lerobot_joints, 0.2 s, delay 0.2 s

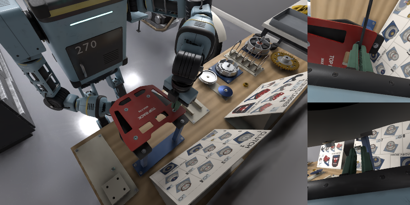R joints 14 6 -43 95 43 21 -38, 454 42 150, 81 47 34, 51 -86 -2, 11. L joints 112 19 -100 79 101 -86 155, 521 85 254, 1 0 -100, 100 10 1, 4. Torso joints 504. Base. Camera 717 -216 771, -42 39 -82, 63 77 5
{"right_j1.pos": 14.3, "right_j2.pos": 5.6, "right_j3.pos": -42.9, "right_j4.pos": 94.7, "right_j5.pos": 42.9, "right_j6.pos": 21.0, "right_j7.pos": -38.1, "right_grip.pos": 10, "left_j1.pos": 111.8, "left_j2.pos": 19.2, "left_j3.pos": -99.8, "left_j4.pos": 79.4, "left_j5.pos": 101.0, "left_j6.pos": -85.6, "left_j7.pos": 154.5, "left_grip.pos": 4, "t1.pos": 504.4, "forward.pos": 0.0, "left.pos": 0.0, "turn_left.pos": 0.0}

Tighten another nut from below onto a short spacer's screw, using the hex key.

{"right_j1.pos": 16.9, "right_j2.pos": 0.3, "right_j3.pos": -42.7, "right_j4.pos": 88.6, "right_j5.pos": 44.4, "right_j6.pos": 23.3, "right_j7.pos": -42.2, "right_grip.pos": 0, "left_j1.pos": 111.7, "left_j2.pos": 19.1, "left_j3.pos": -99.9, "left_j4.pos": 79.3, "left_j5.pos": 101.0, "left_j6.pos": -85.6, "left_j7.pos": 154.4, "left_grip.pos": 0, "t1.pos": 504.3, "forward.pos": 0.0, "left.pos": -0.1, "turn_left.pos": 0.0}
